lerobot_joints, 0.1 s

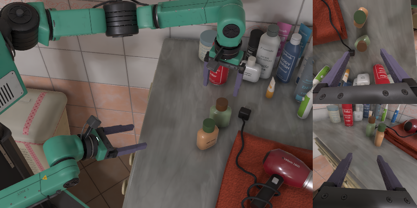R joints 23 7 -61 92 -145 33 -12, 358 257 104, 34 84 -42, 93 -38 0, 64. L joints 66 56 -31 38 -129 102 -110, 483 503 173, -1 0 -100, -99 -16 1, 80. Torso joints 881. Camera 781 -168 960, -40 50 -77, 80 60 -3
{"right_j1.pos": 23.2, "right_j2.pos": 7.3, "right_j3.pos": -60.6, "right_j4.pos": 92.3, "right_j5.pos": -145.0, "right_j6.pos": 33.1, "right_j7.pos": -12.1, "right_grip.pos": 80, "left_j1.pos": 65.8, "left_j2.pos": 56.1, "left_j3.pos": -31.1, "left_j4.pos": 38.4, "left_j5.pos": -129.1, "left_j6.pos": 101.6, "left_j7.pos": -109.7, "left_grip.pos": 100, "t1.pos": 880.9}

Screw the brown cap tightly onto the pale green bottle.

{"done": true}
